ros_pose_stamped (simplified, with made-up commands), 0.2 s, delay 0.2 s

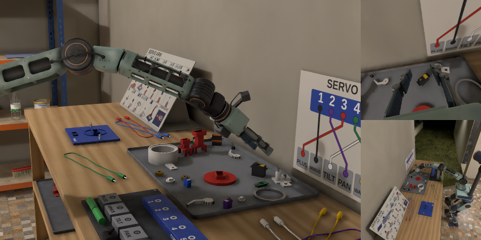R 874 -231 104, 76 5 -65, 8 -100 2, 60. Base. Camera 95 -1373 540, 39 88 -25, 91 -40 1
pose: {position: {x: 0.8743, y: -0.2314, z: 0.1039}, orientation: {x: -0.908, y: -0.042, z: -0.417, w: 0.006}}
gripper: {position: 0.0603}
base: {forward: 0.0000, left: 0.0000, turn_left: 0.000}

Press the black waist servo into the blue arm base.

pose: {position: {x: 0.8728, y: -0.2287, z: 0.0721}, orientation: {x: -0.907, y: -0.038, z: -0.419, w: 0.015}}
base: {forward: -0.0001, left: 0.0000, turn_left: 0.000}
